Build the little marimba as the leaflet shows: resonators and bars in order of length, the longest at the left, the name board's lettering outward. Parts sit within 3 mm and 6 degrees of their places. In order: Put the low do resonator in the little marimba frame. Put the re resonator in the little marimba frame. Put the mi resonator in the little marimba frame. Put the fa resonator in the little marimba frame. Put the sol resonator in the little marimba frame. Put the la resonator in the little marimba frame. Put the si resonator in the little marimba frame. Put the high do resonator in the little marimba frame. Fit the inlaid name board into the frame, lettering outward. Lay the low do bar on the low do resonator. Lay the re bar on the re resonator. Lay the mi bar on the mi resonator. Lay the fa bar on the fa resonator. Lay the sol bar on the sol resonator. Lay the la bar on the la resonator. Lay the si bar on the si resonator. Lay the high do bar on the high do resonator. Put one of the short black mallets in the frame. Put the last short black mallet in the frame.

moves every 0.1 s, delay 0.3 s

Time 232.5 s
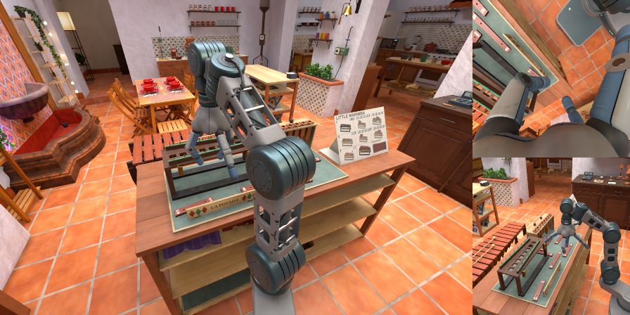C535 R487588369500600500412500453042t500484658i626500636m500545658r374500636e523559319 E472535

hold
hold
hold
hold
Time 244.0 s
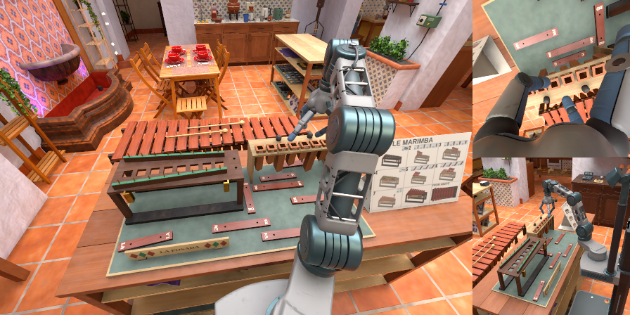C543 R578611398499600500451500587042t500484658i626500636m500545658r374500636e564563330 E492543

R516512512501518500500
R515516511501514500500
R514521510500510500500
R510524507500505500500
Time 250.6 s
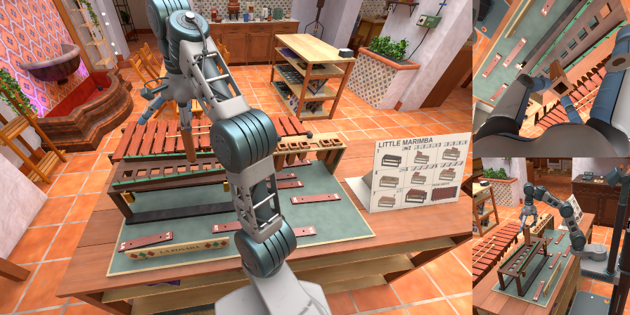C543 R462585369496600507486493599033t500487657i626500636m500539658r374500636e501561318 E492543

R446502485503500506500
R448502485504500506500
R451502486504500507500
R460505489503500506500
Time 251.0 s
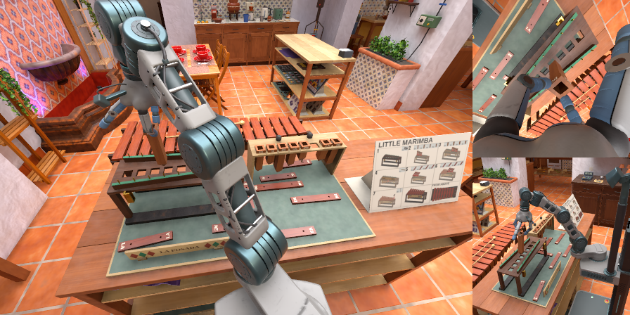C543 R439586363489599511486488598033t500487657i626500636m500539658r374500636e487566317 E492543

R472510495
R485511499499499501500
R494507501
R499501501500500500500
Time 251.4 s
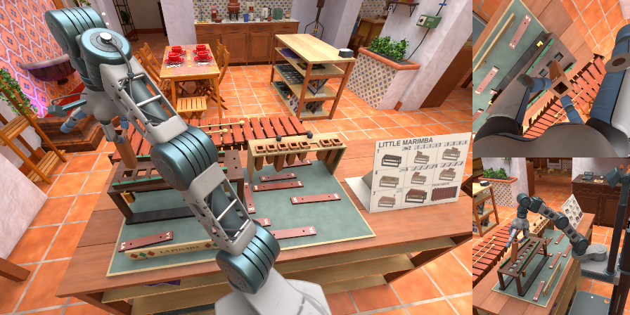C543 R420588357481597515488482598033t500487657i626500636m500539658r374500636e478569314 E492543

R501499500
hold
hold
hold
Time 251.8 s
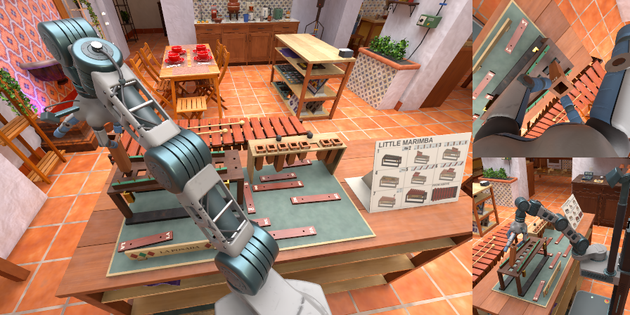C543 R417590358481597515487483598033t500487657i626500636m500539658r374500636e476570315 E492543

hold
R496502500500500501500
R492505501
R492510502499500499500
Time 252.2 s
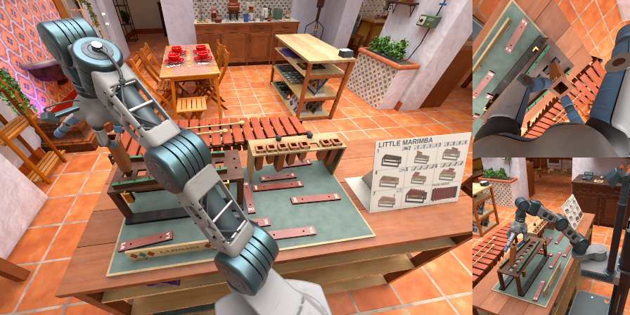C543 R417590358481597515487483598033t500487657i626500636m500539658r374500636e477570314 E492543

R493515504499500498500
R493520506498500497500
R493525507497500496500
R491533509496500496500
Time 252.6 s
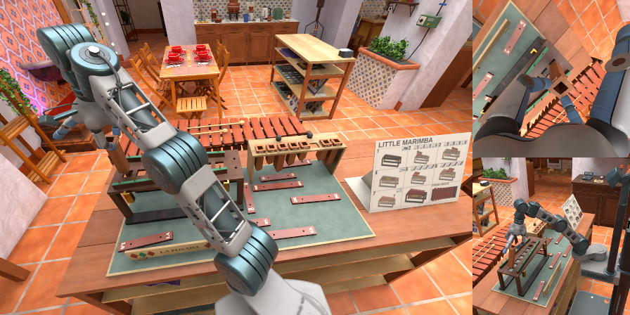C543 R414594358482597514487484598033t500487657i626500636m500539658r374500636e475572315 E492543

R490540510496500495500
R492543509496500494500
R492543507496500494500
R494543505496500494500
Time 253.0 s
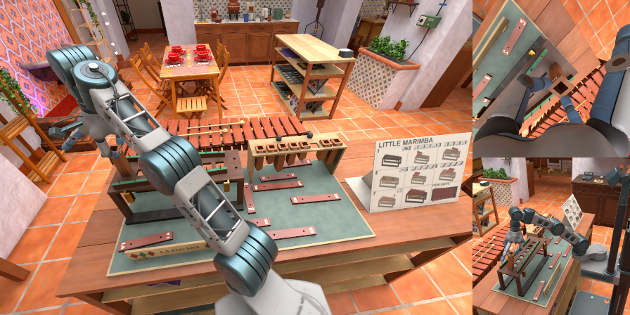C543 R410608362489599508486490599033t500487657i626500636m500539658r374500636e469578319 E492543

R497540505496500495500
R499531503497500496500
R500520501498500497500
R500509500499500499500
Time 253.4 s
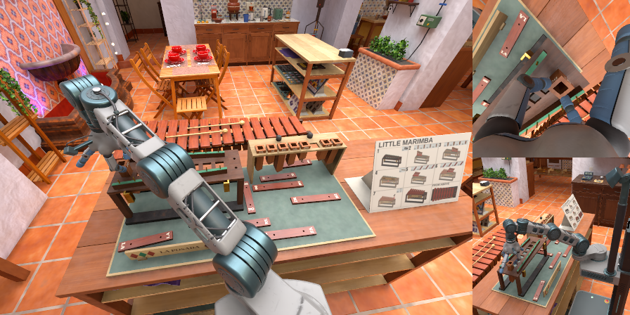C543 R408627364497600502485497599033t500487657i626500636m500539658r374500636e465585322 E492543

hold
hold
hold
hold
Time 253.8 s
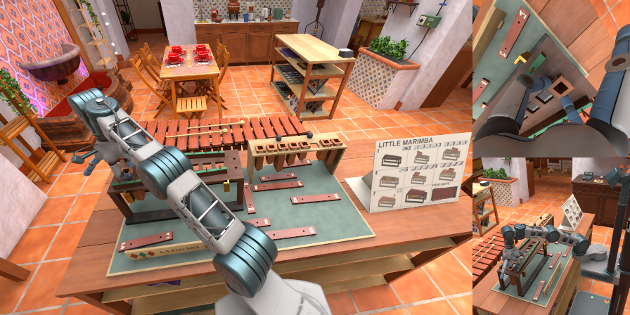C543 R408632364500600500486500599033t500487657i626500636m500539658r374500636e464587323 E492543

Rt500497500m500506500
Rt500495500m500510500
Rt500494500m500512500
Rt500497500m500505500
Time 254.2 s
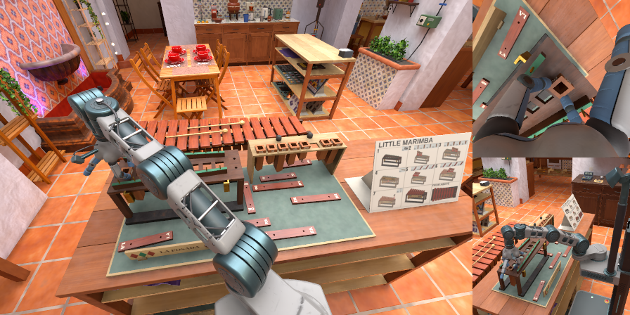C543 R408632364500600500485500599035t500487657i626500636m500540658r374500636e464587323 E492543

Rt500501500m500499500
Rm500496500
Rt500502500
hold
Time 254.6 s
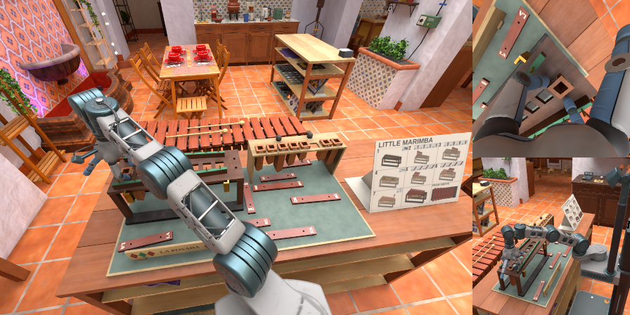C543 R408632364500600500485500599048t500482657i626500636m500549658r374500636e464587323 E492543

hold
R501487500501500502500m500499500
R502474500503500504500
R510469502503500504500
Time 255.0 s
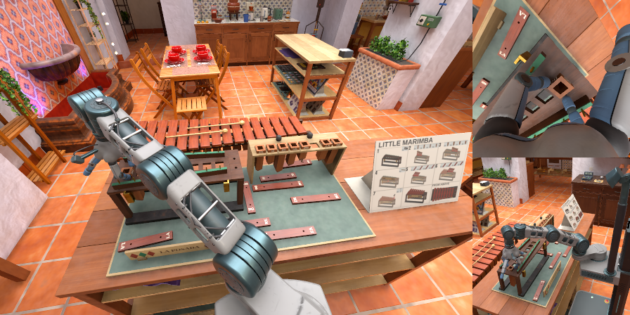C543 R408632364500600500485500599043t500484657i626500636m500546658r374500636e464587323 E492543

R520473505
R532483509498500498500e521486507
R541493511496500495500e526486509
R549498513e537476504
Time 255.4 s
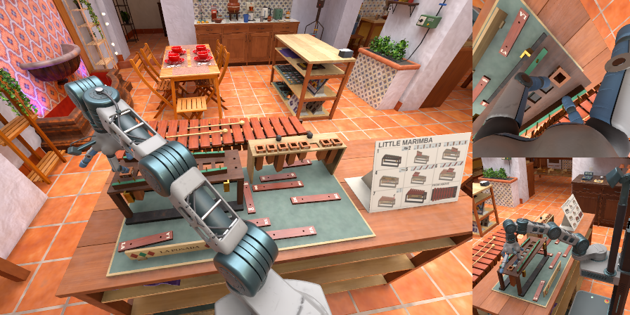C543 R412621366495600504485496599043t500484657i626500636m500546658r374500636e469581322 E492543

R552499513
R554499512
R554500513
R554500513
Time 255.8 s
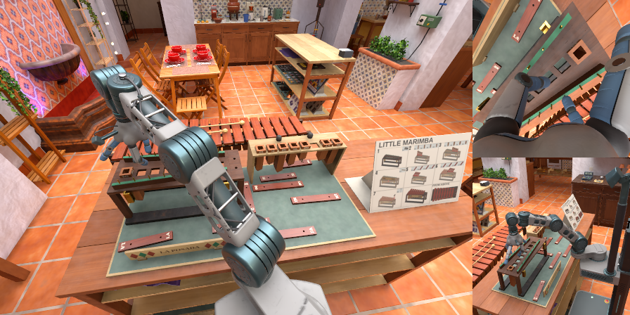C543 R431619371500600500485500599043t500484657i626500636m500545658r374500636e484571324 E492543

R554500513
R554500513
R553500514
R553499514
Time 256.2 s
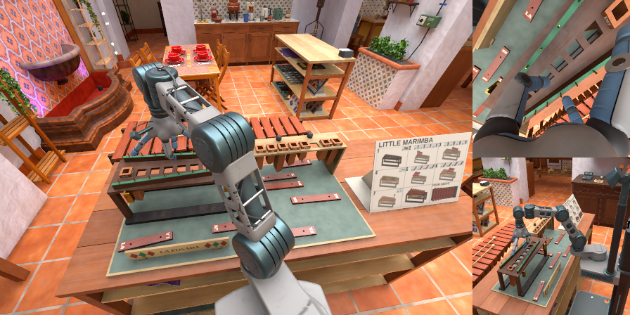C543 R454619376499600501485499599043t500484657i626500636m500545658r374500636e501563322 E492543

R553499513
R553500513
R553500514
R553500514
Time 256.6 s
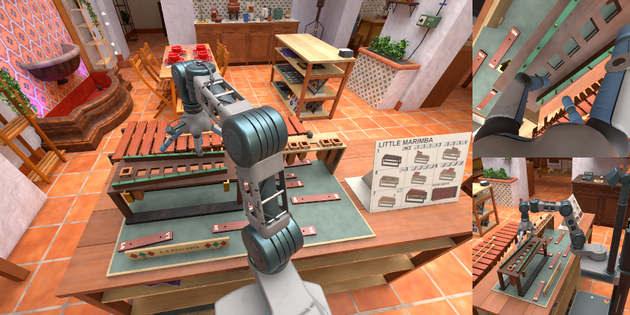C543 R477619382499600500485500599043t500484657i626500636m500545658r374500636e515559321 E492543

R554499513
R554499513
R553500513
R553500514
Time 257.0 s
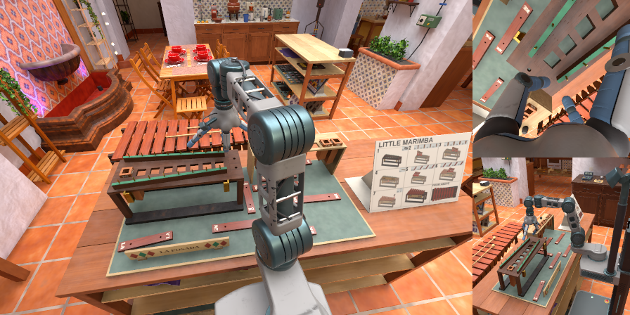C543 R496619387499600500485500599043t500484657i626500636m500545658r374500636e523558321 E492543

R553500514
R553499514
R553499513
R552500513
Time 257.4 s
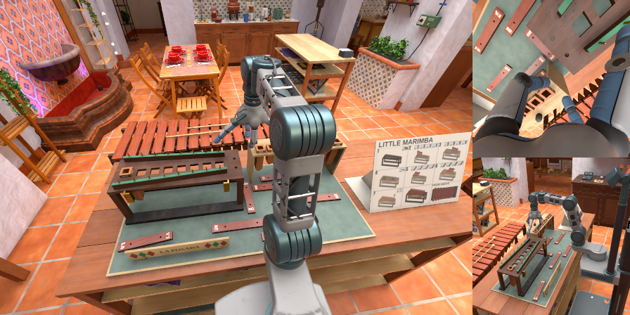C543 R522619394499600500485500599043t500484657i626500636m500545658r374500636e535558323 E492543

R551501513
R545505512
R536511510
R523518506
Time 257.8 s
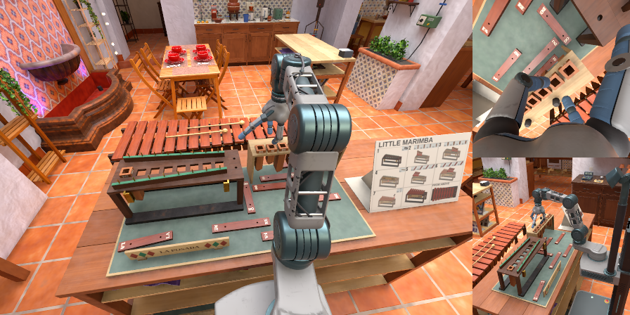C543 R544619400500600500485500599043t500484657i626500636m500545658r374500636e545560328 E492543

R511522503
R503515501
R500505500
hold
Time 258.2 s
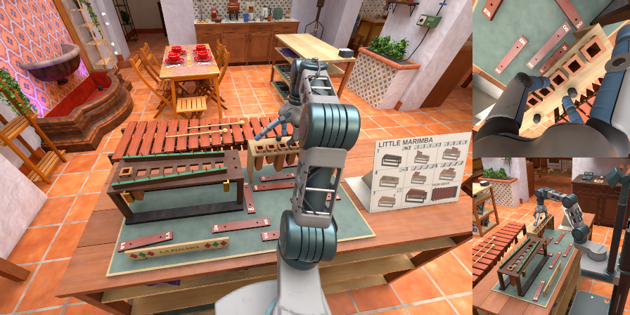C543 R555626402499600500485500599043t500484657i626500636m500545658r374500636e549561331 E492543

hold
hold
R500506500
R500513500
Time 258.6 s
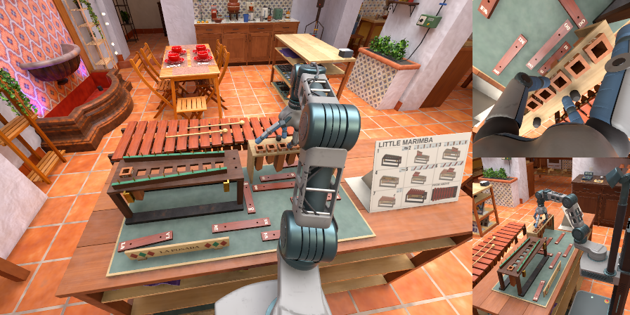C543 R556627402500600500485500599043t500484657i626500636m500545658r374500636e549561330 E492543

R500515501
R500512500
R500507500
hold
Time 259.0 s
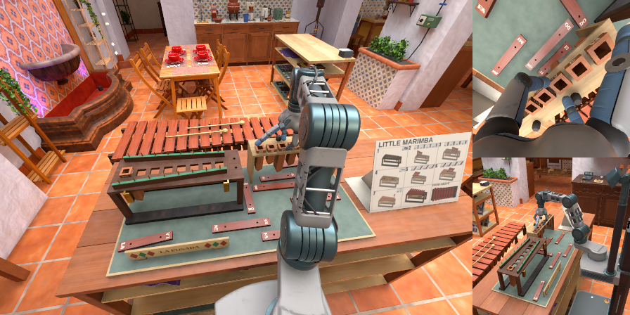C543 R556632403500600500485500599043t500484657i626500636m500545658r374500636e549562331 E492543

hold
hold
Rt500504500m500493500
hold
Rm500495500
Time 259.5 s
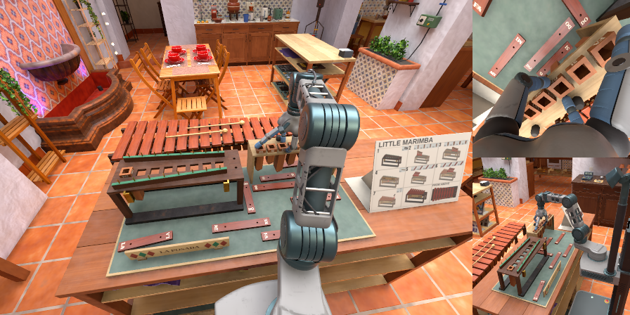C543 R556634403500600500485500599043t500484657i626500636m500545658r374500636e549562331 E492543

Rt500503500m500496500
Rt500504500m500494499
Rt500505499m500492498
Rt500506498m500490497
Rt500506496m500489496
